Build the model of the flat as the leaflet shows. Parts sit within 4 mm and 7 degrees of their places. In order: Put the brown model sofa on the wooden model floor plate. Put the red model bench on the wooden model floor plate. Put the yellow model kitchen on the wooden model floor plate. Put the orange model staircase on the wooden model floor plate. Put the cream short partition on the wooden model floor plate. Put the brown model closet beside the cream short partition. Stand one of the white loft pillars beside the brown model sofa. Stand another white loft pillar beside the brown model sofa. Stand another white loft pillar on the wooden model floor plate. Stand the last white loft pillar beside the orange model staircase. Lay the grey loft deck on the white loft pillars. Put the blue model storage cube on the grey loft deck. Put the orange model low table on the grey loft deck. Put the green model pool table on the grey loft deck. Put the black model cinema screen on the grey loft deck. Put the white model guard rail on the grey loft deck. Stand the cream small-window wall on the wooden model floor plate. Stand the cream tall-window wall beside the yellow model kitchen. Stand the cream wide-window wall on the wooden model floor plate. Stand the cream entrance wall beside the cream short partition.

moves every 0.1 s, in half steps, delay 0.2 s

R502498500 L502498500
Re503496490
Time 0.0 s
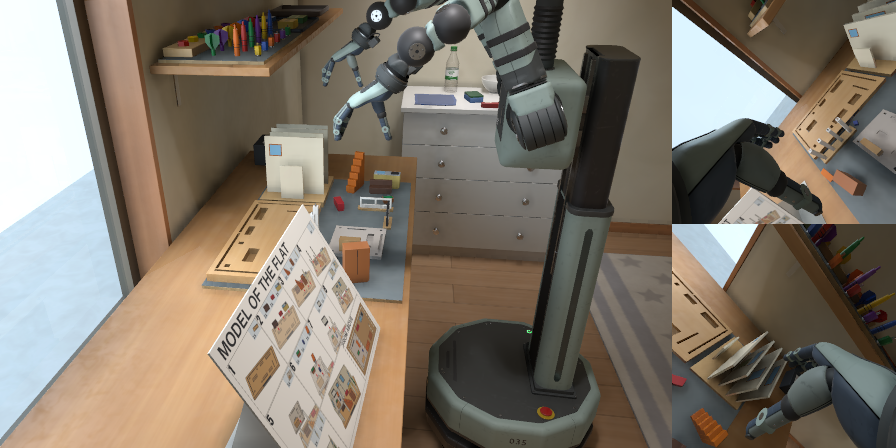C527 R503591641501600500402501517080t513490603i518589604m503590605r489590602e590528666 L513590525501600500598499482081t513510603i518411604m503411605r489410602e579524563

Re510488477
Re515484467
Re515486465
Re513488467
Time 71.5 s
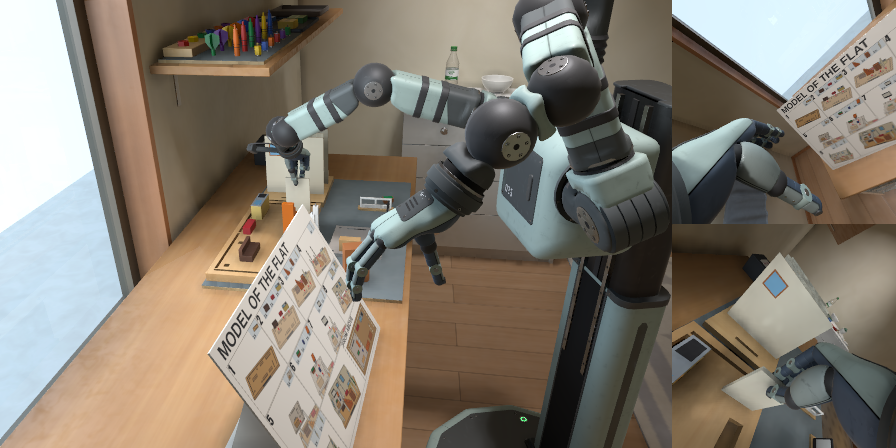C527 R472645598504600506530493595004t512528605i520543606m505547605r492536547e520570549 L516590390501600501599499510081t513510603i518411604m503411605r489410602e569524445

Rt500498499i500505501m500503500
Rt501495499i501511500m500506500r500499502
Rt501496499i500513500m500504500r500498505
Rt500499500i500506499r500498506
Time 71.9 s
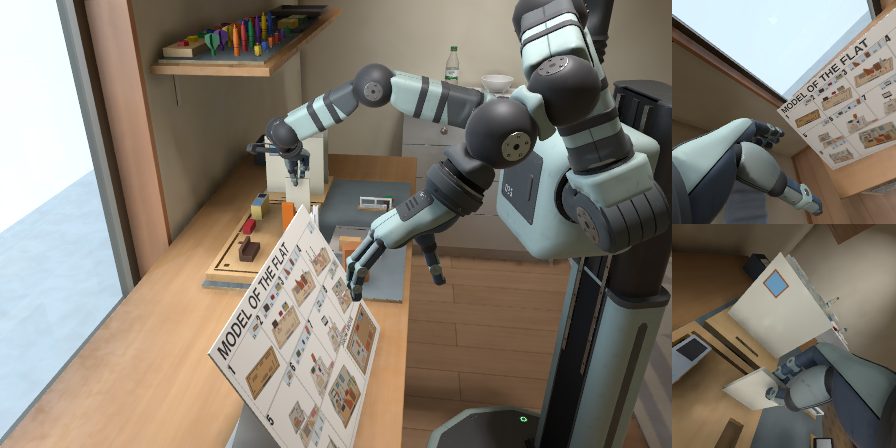C527 R471645598504600506530493595010t512526605i520547606m505551605r492536547e520570549 L516590390501600501599499510081t513510603i518411604m503411605r489410602e569524445

Rt500502500r500499505
R503492500r500500504
R503486500i500499500
R504480499
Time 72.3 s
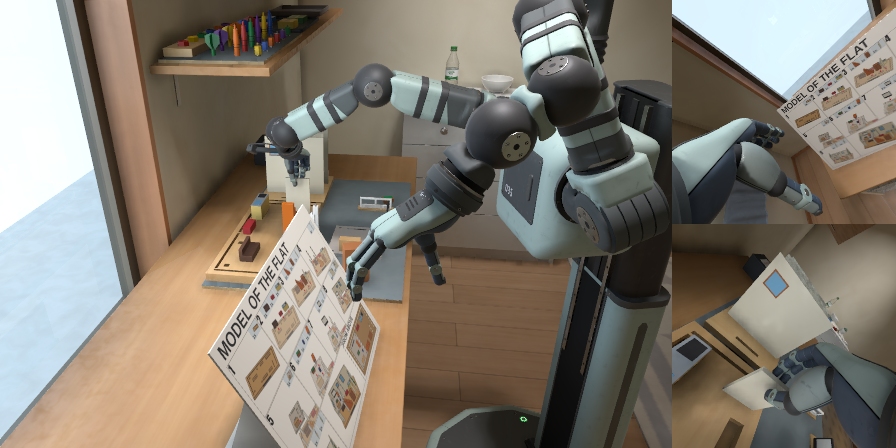C527 R471645598504600506530493595015t513525604i520554605m505553605r492534554e520570549 L516590390501600501599499510081t513510603i518411604m503411605r489410602e569524445

R506476498500498500500t500498500i500502500m500502500
R511476488500484500500t500494500i500505500m500506500
R515480474500468500500t500491500i500509500m500509500
R524484458500448500500t500489500i500510500m500510500
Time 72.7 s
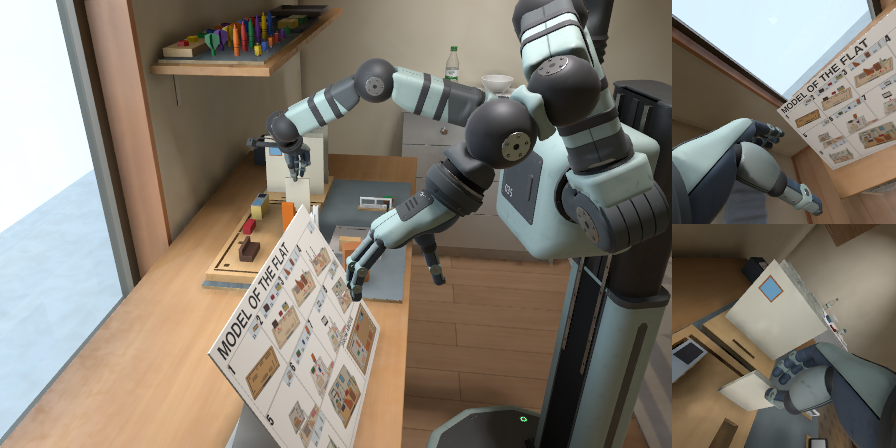C527 R472640597504600507526493596018t513524604i520555605m505555605r492534555e522564549 L516590390501600501599499510081t513510603i518411604m503411605r489410602e569524445

R529488445498434501500t500489500i500511500m500510500
R530490440497430500500i500507500m500507500
R531494438497426500500
R532496440497426500500
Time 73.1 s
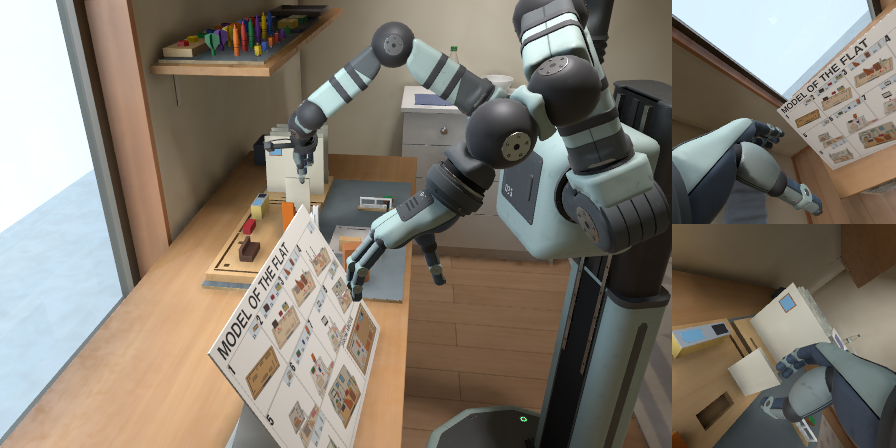C527 R477637587501600507481493598043t513512604i520567606m505567605r492534555e532546552 L516590390501600501599499510081t513510603i518411604m503411605r489410602e569524445

R531496441497426500500
R529496442500428500500
R531498441500426500500
R531498441499428498500
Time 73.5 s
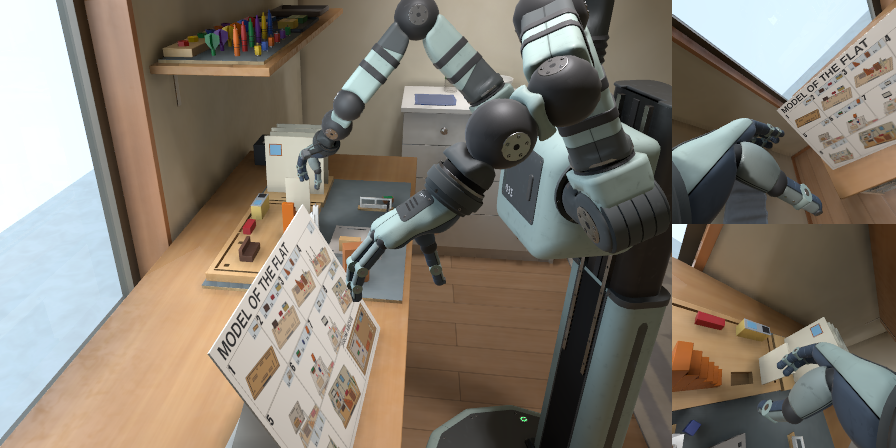C527 R483637574497600505432494573045t513510604i520568606m505568605r492534555e544535557 L516590390501600501599499510081t513510603i518411604m503411605r489410602e569524445

R529496442497428497500
R528496441499426498500
R528496444499426498500
R529498445499426498500
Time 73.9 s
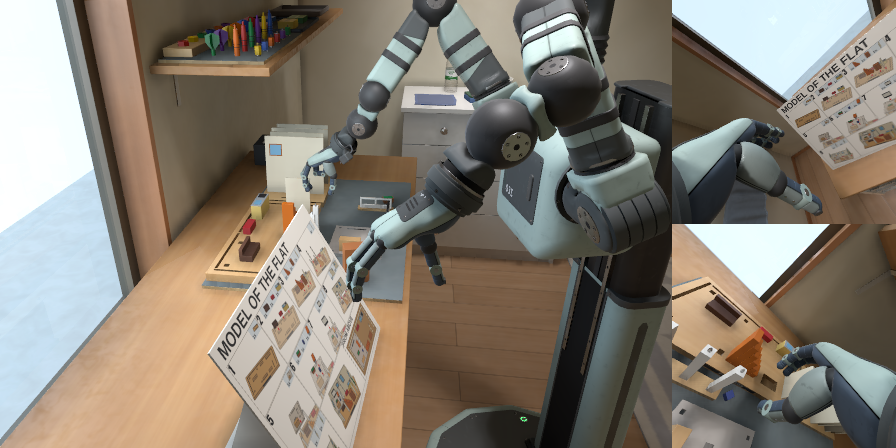C527 R489636561496600503404496526045t513510604i520568606m505568605r492534555e553531567 L516590390501600501599499510081t513510603i518411604m503411605r489410602e569524445

R529502445499426498500
R526506448499426498500
R525508449502426499500
R525510449502426499500e494528532
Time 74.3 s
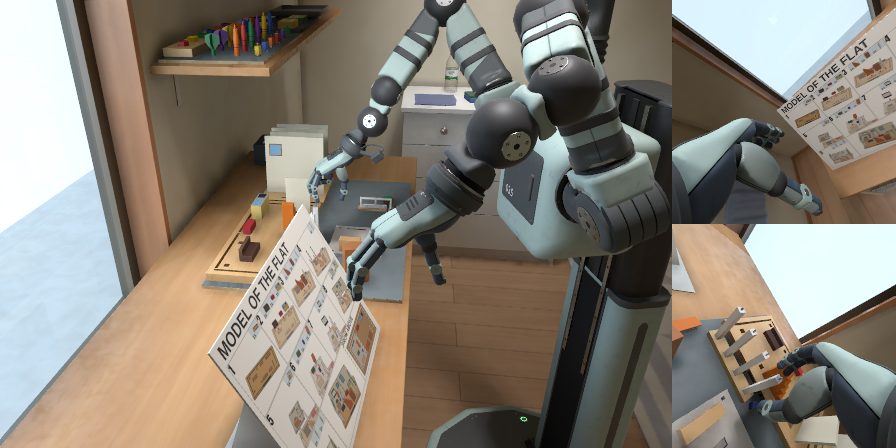C527 R495637549497600500404497472045t513510604i520568606m505568605r492534555e560535580 L516590390501600501599499510081t513510603i518411604m503411605r489410602e569524445

R526512448502426499500
R526510448500426500500
R528510447502426499500
R526512445502426499500
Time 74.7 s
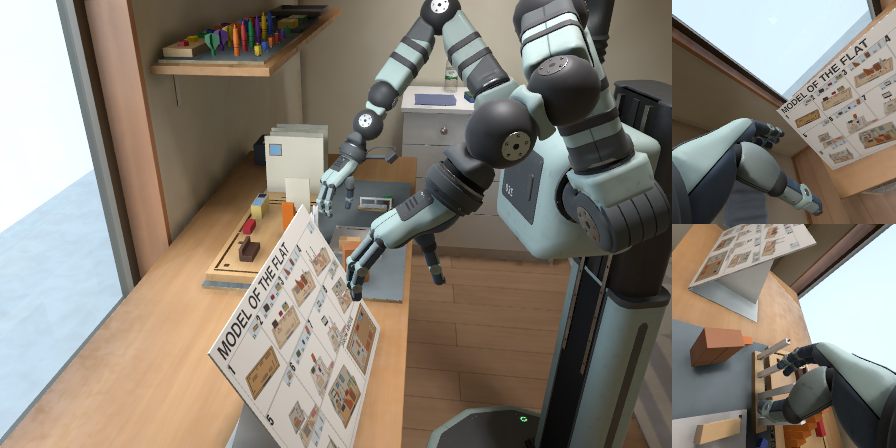C527 R500639538498600499434498425045t513510604i520568606m505568605r492534555e557540584 L516590390501600501599499510081t513510603i518411604m503411605r489410602e569524445

R525514446502426499500
R526516448502426499500
R526516451502432499500
R520518459500446500500
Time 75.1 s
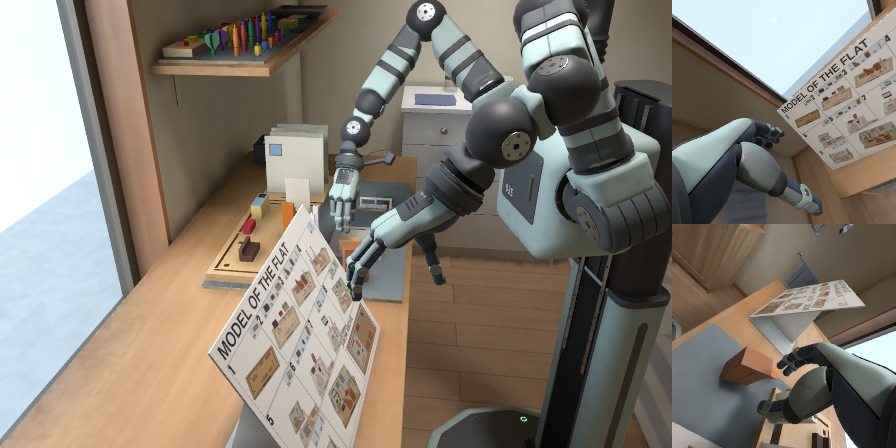C527 R506642526500600500484500401045t513510604i520568606m505568605r492534555e547542577 L516590390501600500599499510081t513510603i518411604m503411605r489410602e569524445

R515518471500462500500
R511512485500478500500
hold
hold
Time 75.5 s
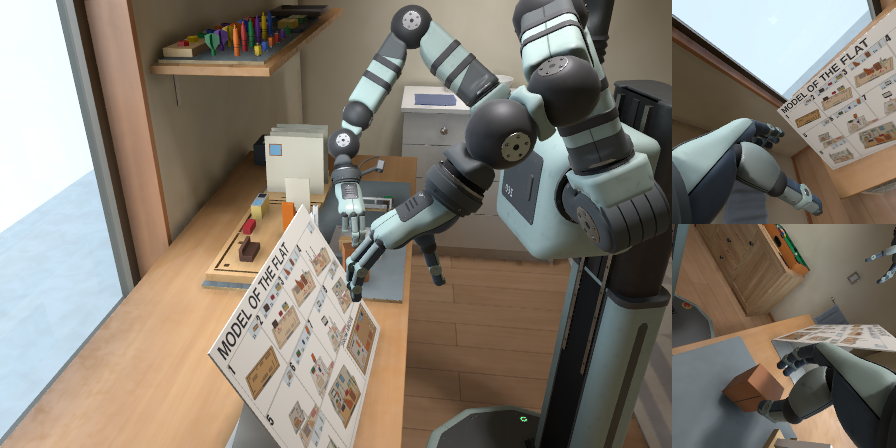C527 R509646519501600500515500401045t513510604i520568606m505568605r492534555e540544570 L516590390501600501599499510081t513510603i518411604m503411605r489410602e569524445

hold
hold
R500498500
R498498501
hold
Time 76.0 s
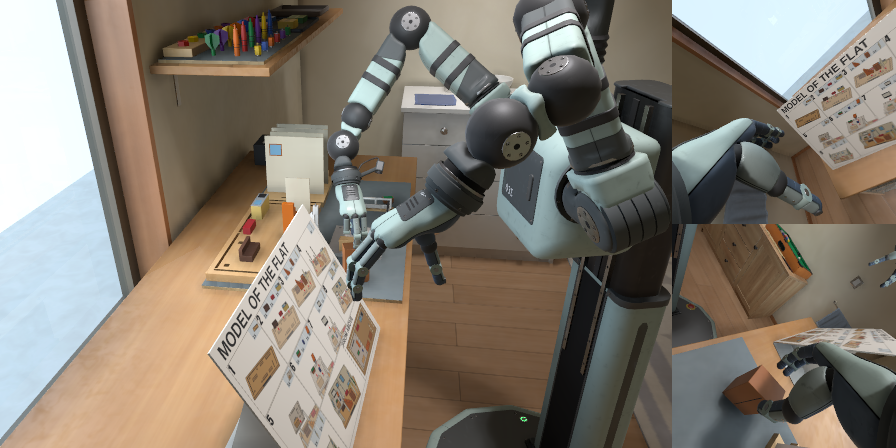C527 R509646519501600500515500401045t513510604i520568606m505568605r492534555e540544570 L516590390501600501599499510081t513510603i518411604m503411605r489410602e569524445

hold
hold
R502512499500502500500
R503524497502504499500
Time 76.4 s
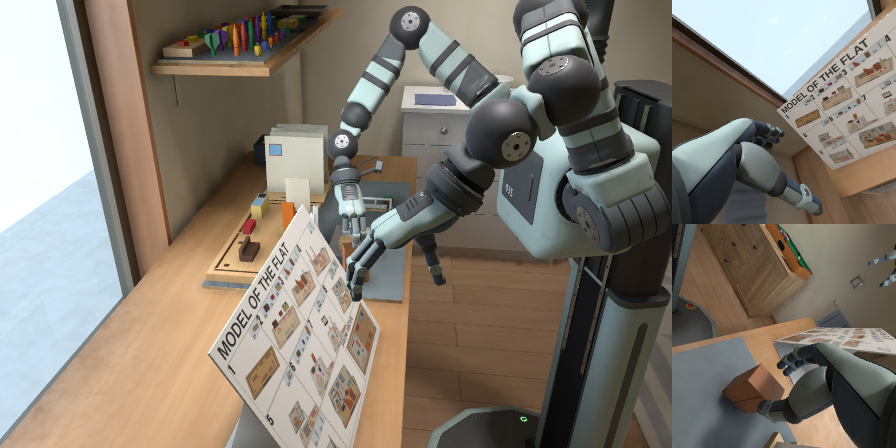C527 R509646520501600500515500401045t513510604i520568606m505568605r492534555e540544570 L516590390501600501599499510081t513510603i518411604m503411605r489410602e569524445

R503528500
R503524500t500503500i500498500m500498500
R503518500t500504500i500499500m500499500
R503510500t500508500i500497500m500497500r500500499
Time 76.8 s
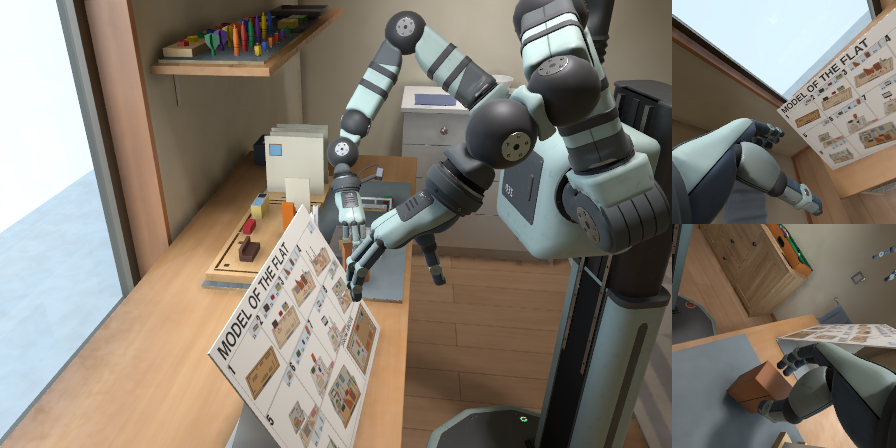C527 R509652519501600500513500401045t513511604i520568606m505568605r492534555e537547569 L516590390501600501599499510081t513510603i518411604m503411605r489410602e569524445

R502504499t500501500i500499500m500499500r500500501
Ri500499500m500499500
Rr500500501
Rt500501500i500498500m500498500
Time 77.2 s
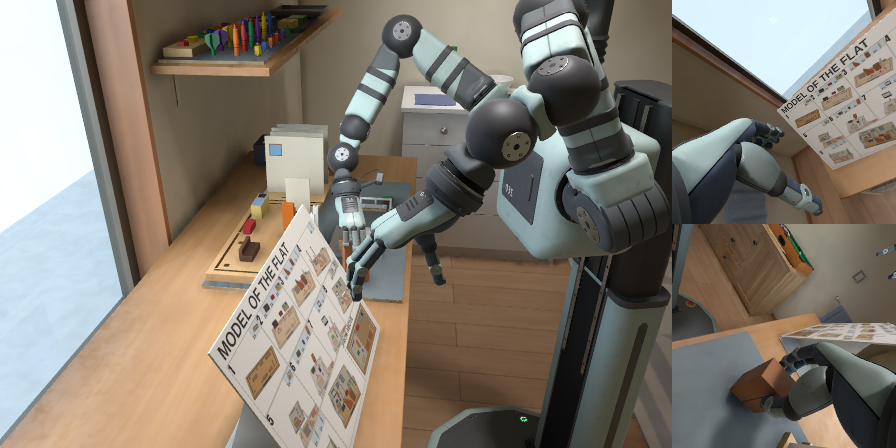C527 R509653519501600500513500401039t513514604i520566606m505566605r492534556e536548569 L516590390501600501599499510081t513510603i518411604m503411605r489410602e569524445

Rt500504500i500495500m500495500
Rt500505500i500494500m500495500
Rt500504500i500494500m500495500
Rt500504500i500494500m500495500
Rt500499500i500499500m500495500
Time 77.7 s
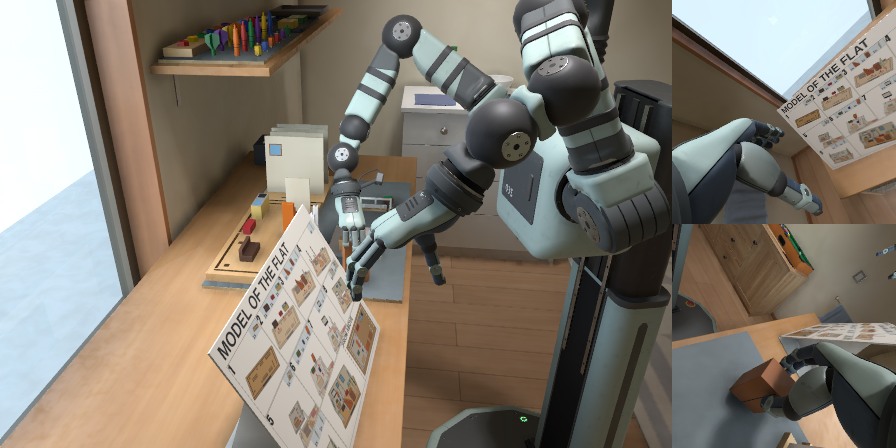C527 R509653519501600500513500401031t513517604i520561606m505561605r492534556e536548569 L516590390501600501599499510081t513510603i518411604m503411605r489410602e569524445

Rt500503499i500498499m500499499r500500499
Rt501508499i499496499m500499499r500500498
Rt501513498i499494499m500497499r500500497
Rm500496499
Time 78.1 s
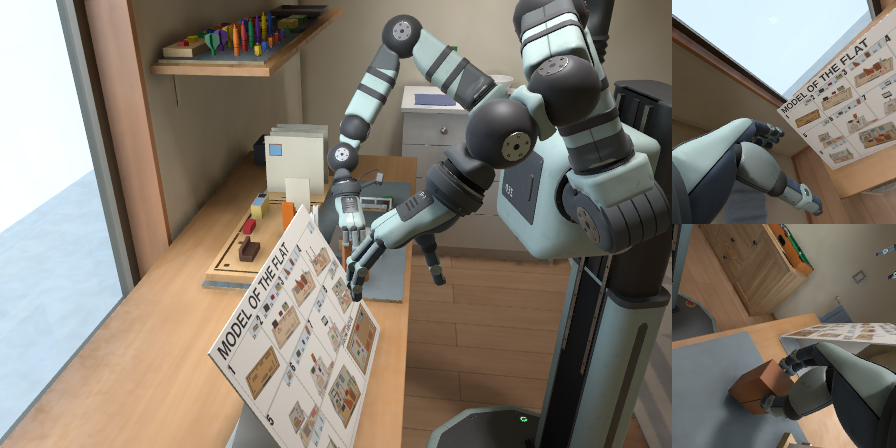C527 R509653519501600500513500401029t513517604i520559605m505559605r492534555e536548569 L516590390501600501599499510081t513510603i518411604m503411605r489410602e569524445

Rt501512497i499492498m500494498r500500498
Rr500500498
Rr500500498
Rr500500498
hold
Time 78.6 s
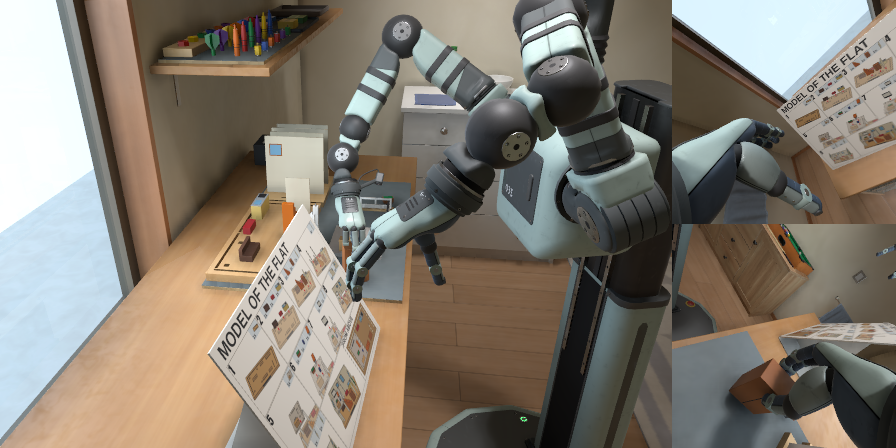C527 R509653519501600500513500401027t513518604i520558605m505559605r492534551e536548569 L516590390501600501599499510081t513510603i518411604m503411605r489410602e569524445

Ri500493499r500500498
R501494502
R500488503500502500500
R501478513500510500500r500501498
R498468528500520500500
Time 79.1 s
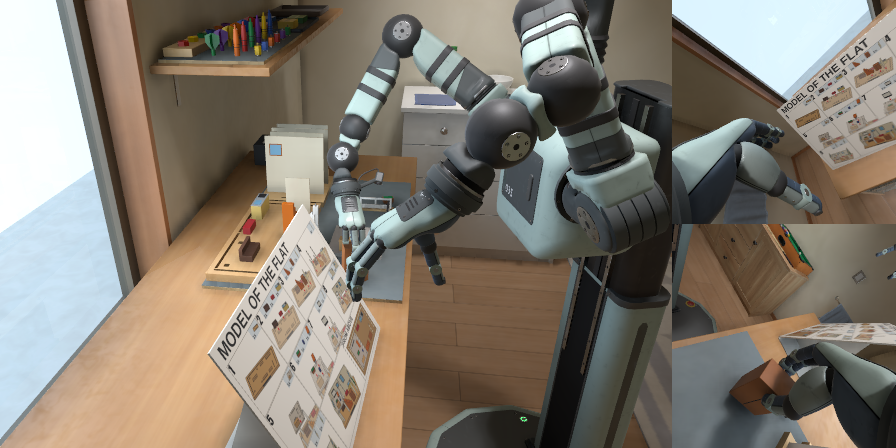C527 R509652520501600500513500401027t513518604i520558606m505559605r492534549e537548569 L516590390501600501599499510081t513510603i518411604m503411605r489410602e569524445

R492460552500538500500
R487456573500554500500
R483458584500562500500r500501499
R479464588500566500500e570490556
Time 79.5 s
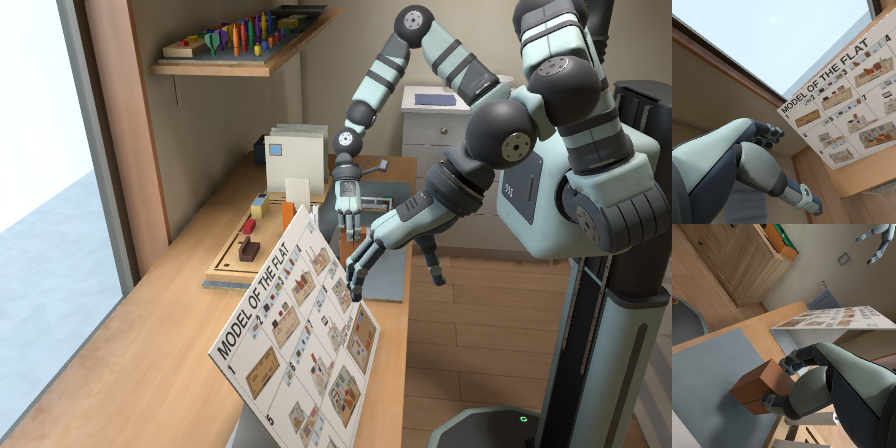C527 R506644530501600500485500401027t513518604i521558606m506559605r492535547e547543579 L516590390501600501599499510081t513510603i518411604m503411605r489410602e569524445

R471470589500568500500
R467478584500568500500
R460486585503570500500
R456492581503568500500
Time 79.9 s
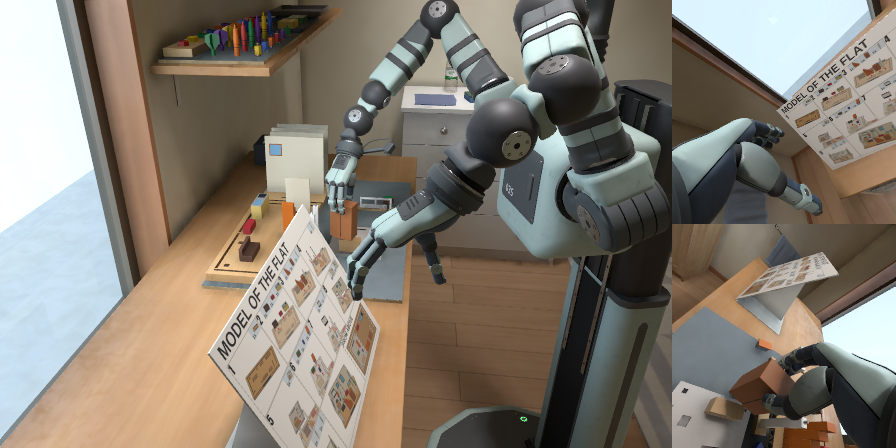C527 R500638550501600499439500421027t513518604i521558606m506559605r492536547e561541589 L516590390501600501599499510081t513510603i518411604m503411605r489410602e569524445

R451500580500568500500
R447506579500568500500
R442512577503568500500
R440518571503564500500
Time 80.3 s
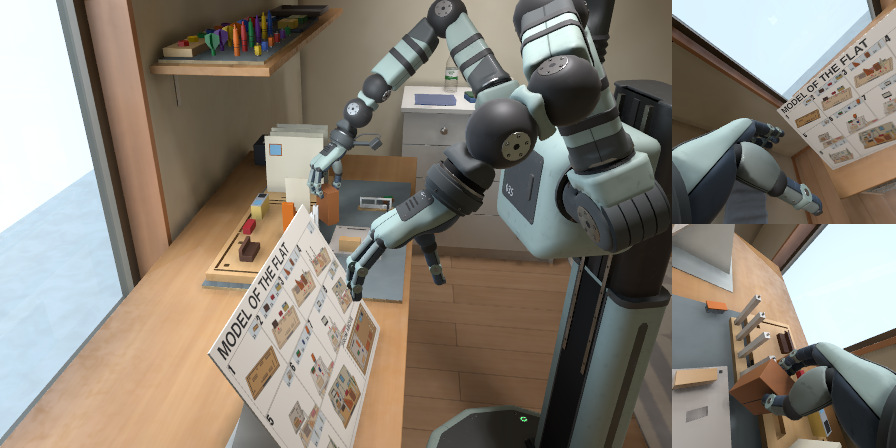C527 R489638568501600499408501462027t513518604i521558606m506559605r492536547e562542590 L516590390501600501599499510081t513510603i518411604m503411605r489410602e569524445

R445522561500558500500
R451524551500550500500e455528491
R465522536501536502500
R479520524501524502500
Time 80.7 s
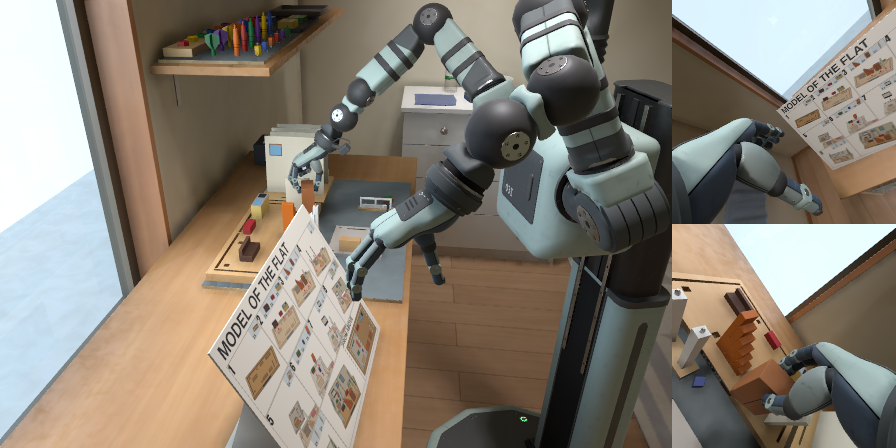C527 R477643581501600499400501504027t513518604i521558606m506559605r492536547e553546588 L516590390501600501599499510081t513510603i518411604m503411605r489410602e569524445

R492510509
R498502501500504500500
hold
hold
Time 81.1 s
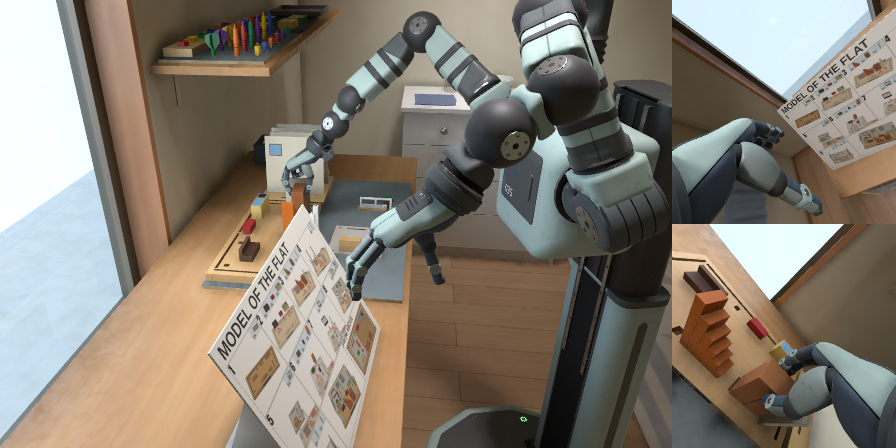C527 R473647585501600499401501516027t513518604i521558606m506559605r492536547e549549587 L516590390501600500599499510081t513510603i518411604m503411605r489410602e569524445

hold
hold
R503496497
hold
R503496497
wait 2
R502500499497502503500
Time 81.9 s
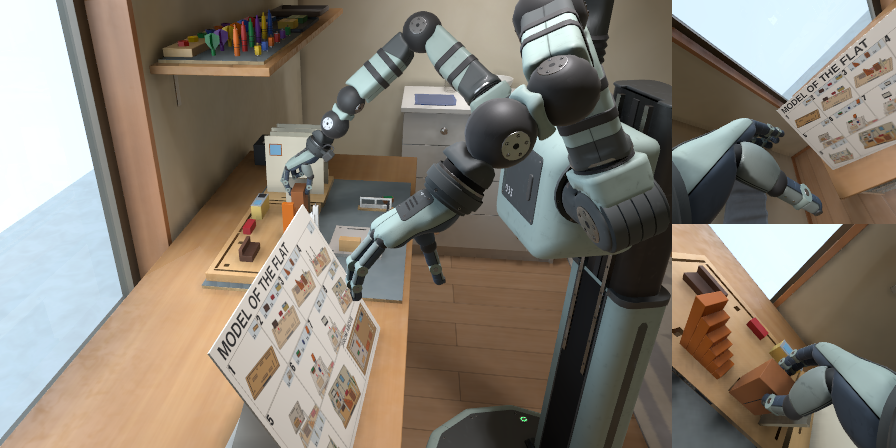C527 R473646585501600499401501516027t513518604i521558606m506559605r492536547e549549587 L516590390501600501599499510081t513510603i518411604m503411605r489410602e569524445

R502504499495504504500
hold
Rt502512498m499495499
R502500499
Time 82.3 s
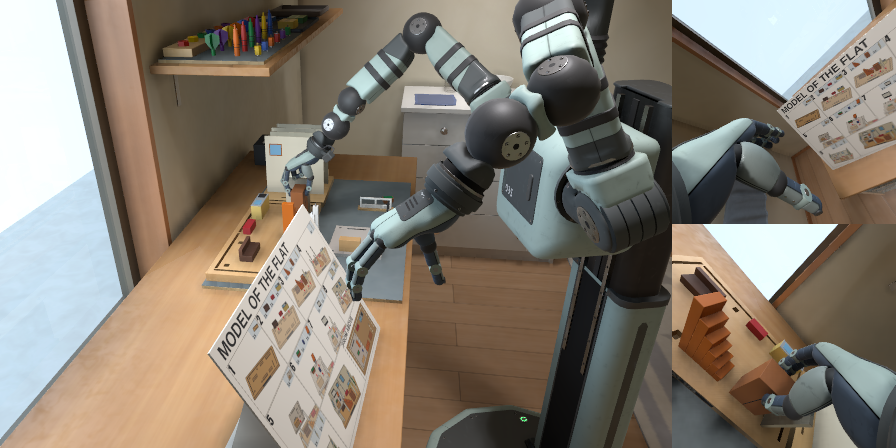C527 R473647585499600497402500518027t513518604i521558606m506559605r492536547e550550588 L516590390501600500599499510081t513510603i518411604m503411605r489410602e569524445

R502504499
R502506499
R502506499
R503504500
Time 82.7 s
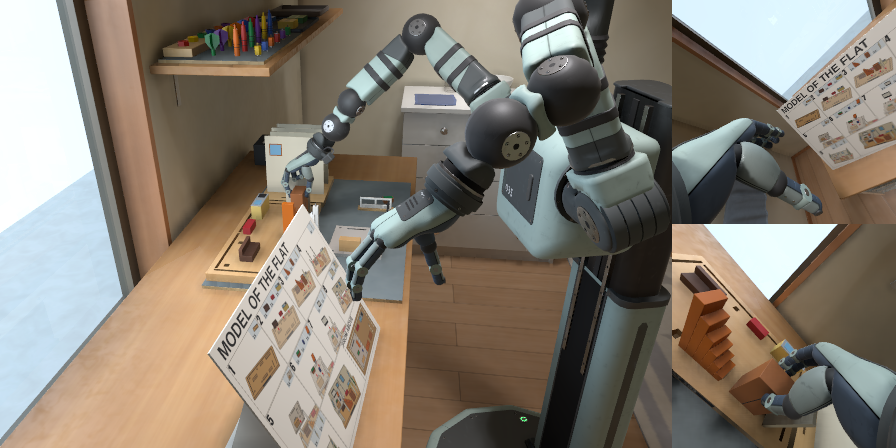C527 R473648585499600497402500518027t513518605i521558606m505559605r492536547e549550588 L516590390501600501599499510081t513510603i518411604m503411605r489410602e569524445

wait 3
R503500497t501506499i499496499m500498499
Rt500501500i500500501m500500501
Rt500499500i500501500m500501500
hold
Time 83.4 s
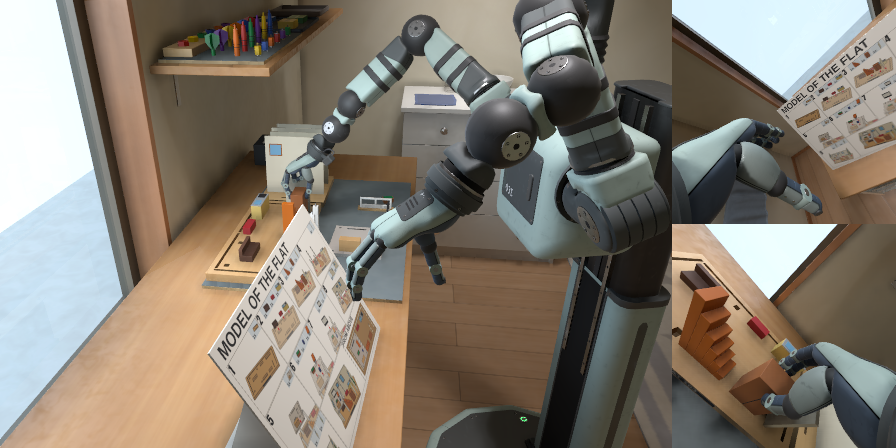C527 R473649585499600497402500518030t513517605i520560606m505560606r492536547e549551588 L516590390501600501599499510081t513510603i518411604m503411605r489410602e569524445

Rt500499500i500501499m500501499
Rt500499500m500501500
Rt500495500i500505500m500505500
Rt500495500i500506500m500505500r500499504
Rt500497500r500499505
Rr500500505
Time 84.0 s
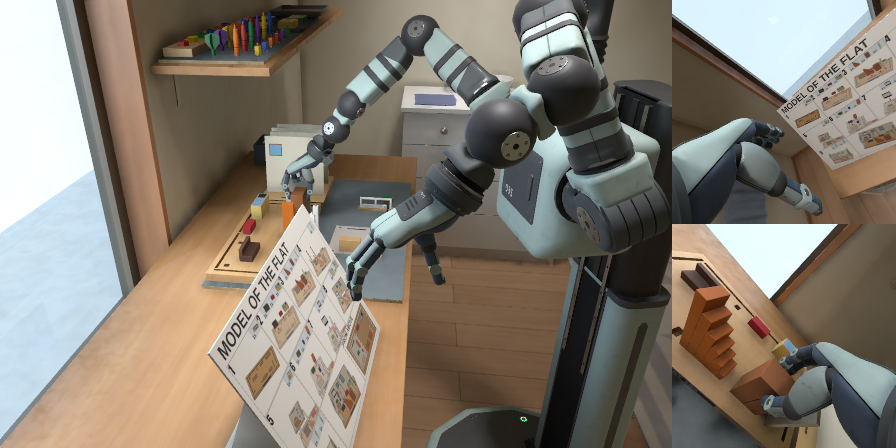C527 R473649585499600497402500518036t513514605i521563606m505563605r492536547e549551588 L516590390501600501599499510081t513510603i518411604m503411605r489410602e569524445

R502494499t500501500i499500500r500499505
R502486499
R502478499r500499503
R503470500
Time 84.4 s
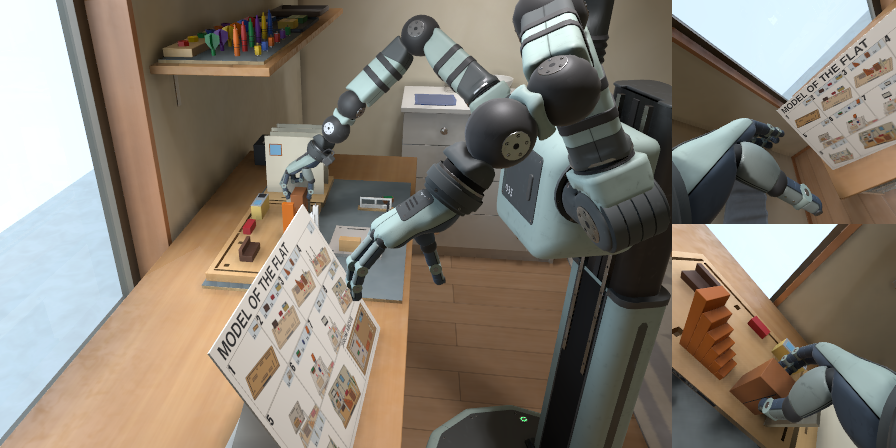C527 R473649585499600497402500518040t513513605i520566606m505566605r492534553e549550588 L516590390501600501599499510081t513510603i518411604m503411605r489410602e569524445

R503468500
R502476499
R502478499
R502474499
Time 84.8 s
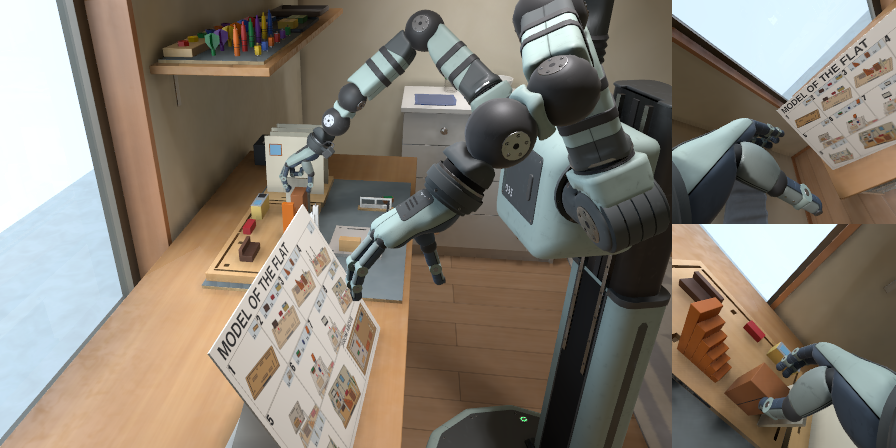C527 R473643585499600497402500517040t513513605i520566606m505566605r492534555e551547587 L516590390501600501599499510081t513510603i518411604m503411605r489410602e569524445

R503476497
hold
R503494500
hold
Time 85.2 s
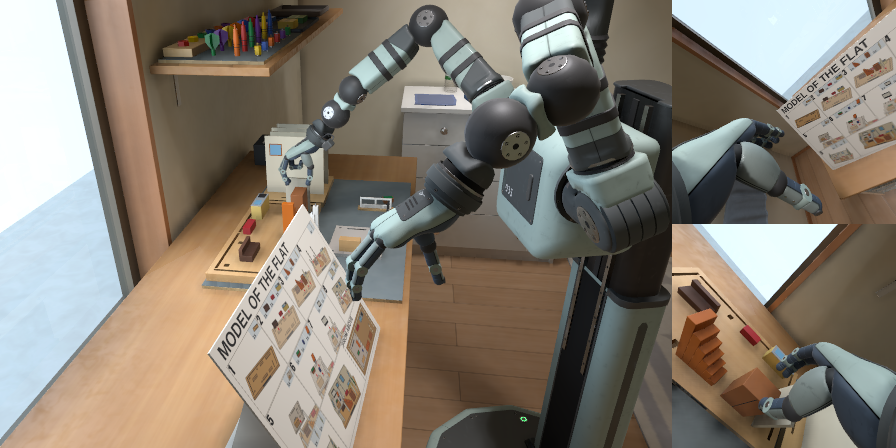C527 R473639585499600497402500518040t513513605i520566606m505566605r492534555e553545587 L516590390501600501599499510081t513510603i518411604m503411605r489410602e569524445

hold
Rt500499500i500501500m500499500
Rt500494501i499507501m500492497
Rt499486501i496515501m499478483
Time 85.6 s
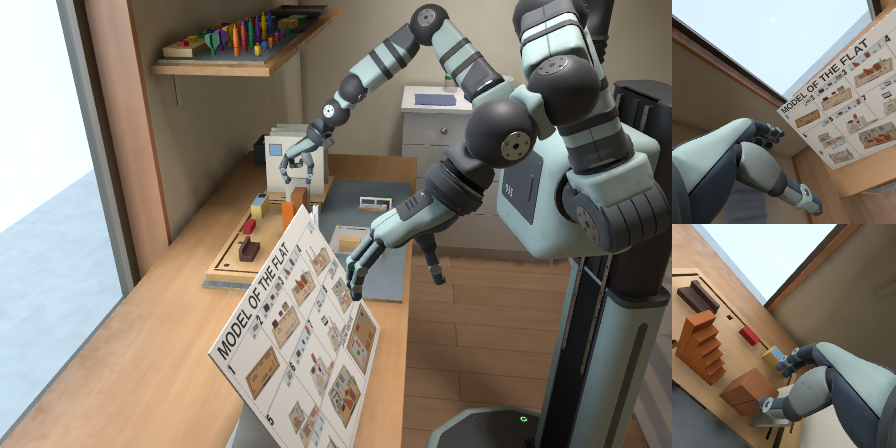C527 R473639585499600497402500518040t513513605i520566606m505566605r492534555e553545587 L516590390501600501599499510081t513510603i518411604m503411605r489410602e569524445

Rt500481499i495520498m500474467
Rt500483498i495515497m501482464
Rm501493476
Ri498503499m500499491
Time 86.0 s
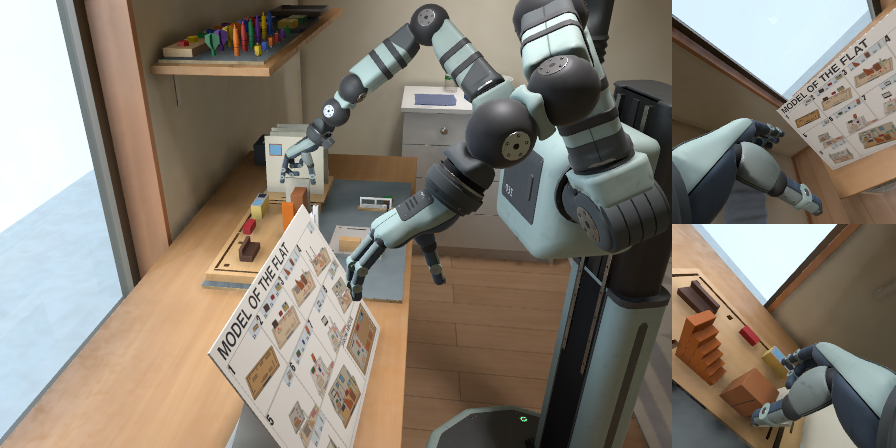C527 R473639585499600497402500518055t512495605i515586605m505538573r492534555e553545587 L516590390501600501599499510081t513510603i518411604m503411605r489410602e569524445

Rm500499496
Rm500500498
R505494485t500507501i500497501
R511486461t500511501i500494501
R517478435503498500500t500512501i500491501
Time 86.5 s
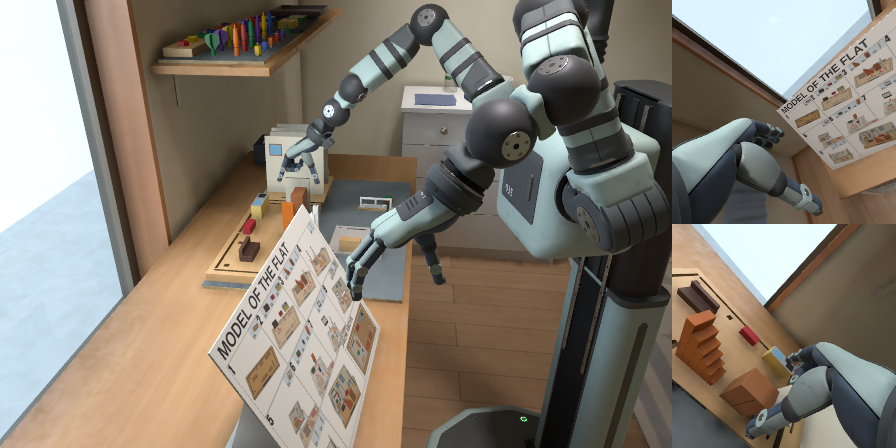C527 R473639585499600497402500518060t513490603i513589604m505537563r492534555e553545586 L516590390501600501599499510081t513510603i518411604m503411605r489410602e569524445

R523476411t500511500i500490500
R527480400502498499500t500511500i500490500
R527488400502498499500t500512500i500490500
R526496403t500512500i500489500
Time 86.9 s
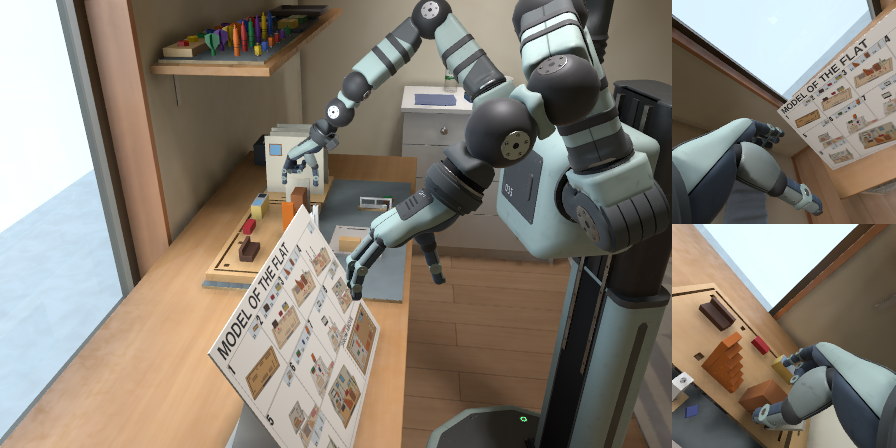C527 R477635569499600498401500517040t513505605i513577605m505537562r492534555e553538578 L516590390501600500599499510081t513510603i518411604m503411605r489410602e569524445

R525502410502498499500t500510500i500489500
R521508421502498499500i500490500e477492449
R515514441t500501500i500496500e476500460
R511512467t500498500i499500500e482504476
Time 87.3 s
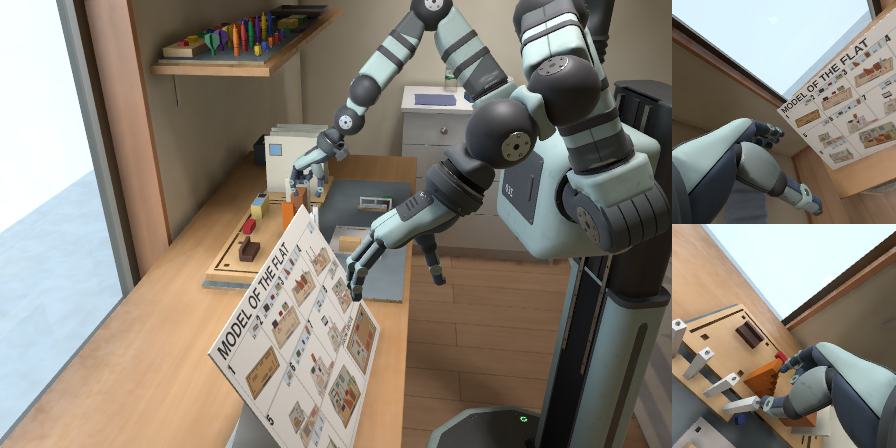C527 R482634549500600500401500515020t513518605i513564605m505537562r492534555e549534566 L516590390501600501599499510081t513510603i518411604m503411605r489410602e569524445

R505506488t500501500i500498500
Rt500504499i500496499
Rt500501500i500499500
Rt500501500i500499500
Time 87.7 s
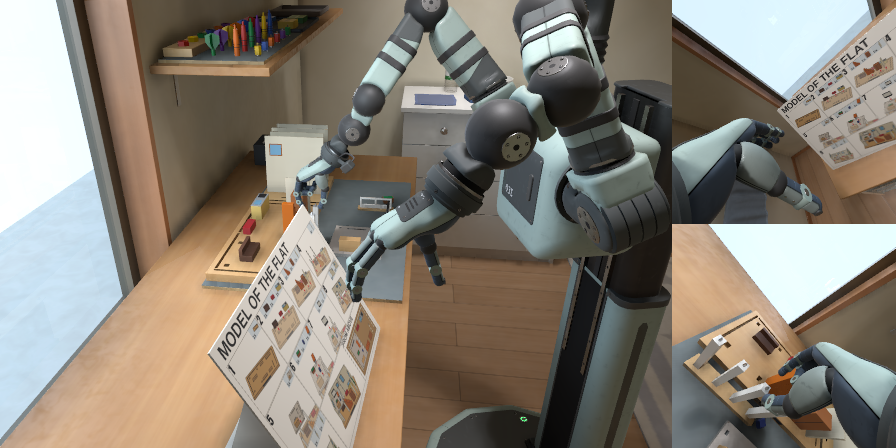C527 R484637542500600500401500515017t513519605i513561605m505537562r492534555e547534563 L516590390501600501599499510081t513510603i518411604m503411605r489410602e569524445

Rt500505499i500496499m500500499r500500499
Rt501500500i500501500m501500500r499500500
R501498502t500504500i500497500m501500500r500500499
Rt500497501i500501501m500500501r500500501
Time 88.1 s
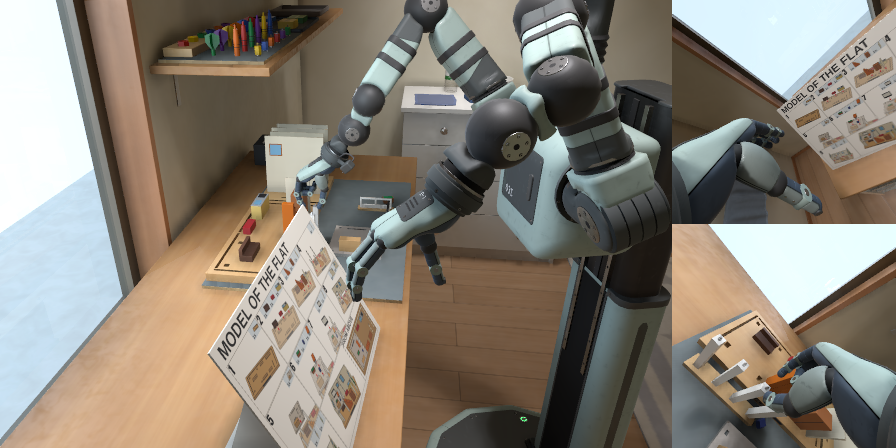C527 R484637543500600500401500515012t513523604i513558604m505537562r492534555e547534563 L516590390501600501599499510081t513510603i518411604m503411605r489410602e569524445

hold
hold
R504514499501500502500t500499500
R504528499503498503500
R504532499
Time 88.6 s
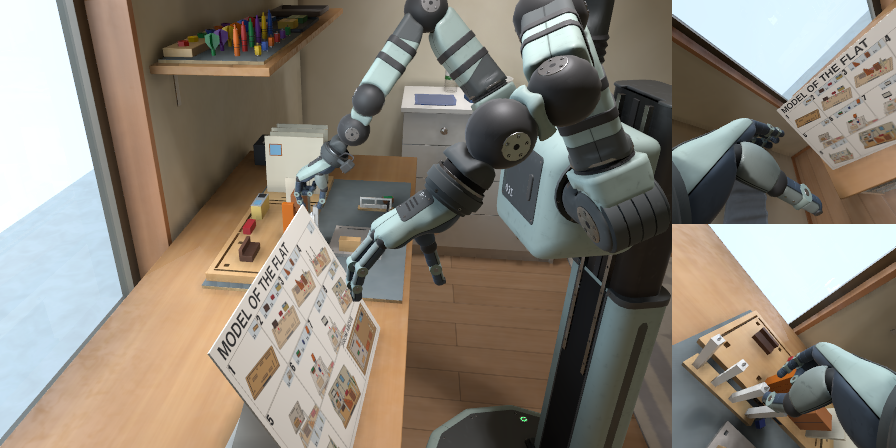C527 R484637543500600500401500515015t513520605i513559605m505537562r492534556e546535563 L516590390501600501599499510081t513510603i518411604m503411605r489410602e569524445

R503528500t500503500i500498500
R503520500t500504499i500497499r500500499
R503514500t500508498i500493498m500500498r500500498
Rt500501500i500499500m499500500r500500499
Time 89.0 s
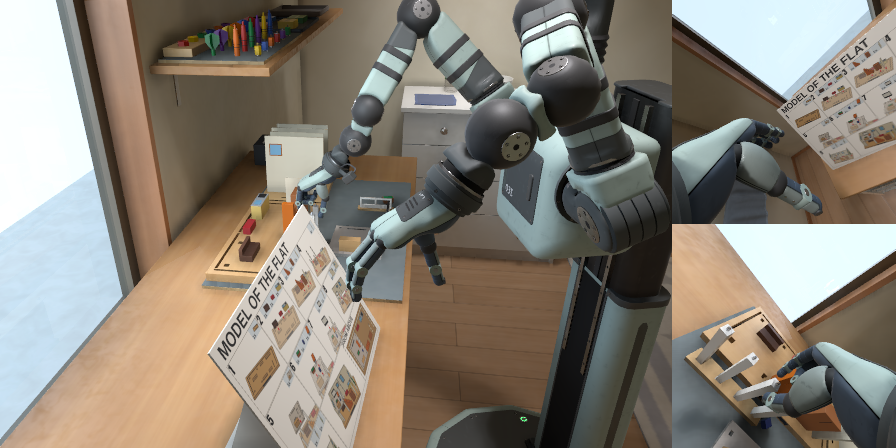C527 R484644543499600501401499514013t513521605i513558605m505537563r492534556e542538562 L516590390501600501599499510081t513510603i518411604m503411605r489410602e569524445

Rt500503500i500497500m500500499
Rt500498501i500502501m500500501r500500501
Rt500502500i500498500
Rt500504500i500497500
Ri500496500
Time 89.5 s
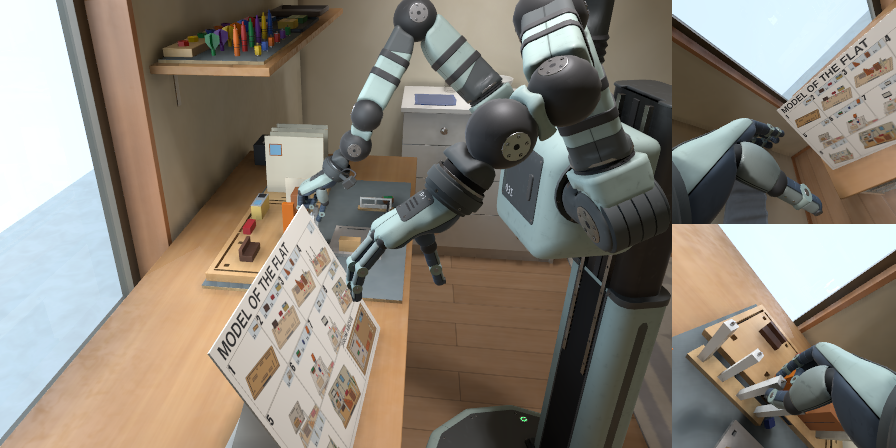C527 R484645543499600501401499514008t513525604i513555605m505536562r492534555e541539562 L516590390501600501599499510081t513510603i518411604m503411605r489410602e569524445

Rt500504500i500497500
Rt500504500i500496500
Rt500501500i500499500
Rt501505498i501495498m500500498r500500498
Ri501494498m500500497
